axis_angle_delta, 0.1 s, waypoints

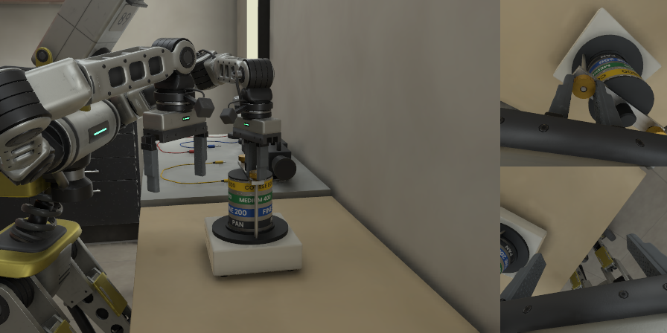R 340 -230 1053, 0 0 -100, -50 -86 0, 110. L 466 -39 1011, 0 0 -100, -64 77 0, 27. Base. Camera 537 -1068 1298, -8 96 -26, 100 8 0

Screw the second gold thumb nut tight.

right position: 0.0 0.0 0.0; rotation: 0.31 0.18 0.93 0.3
left position: 0.0 0.0 0.0; rotation: 0.00 0.00 -1.00 28.5; gripper: 2.1
base: 0.1 0.0 0.0
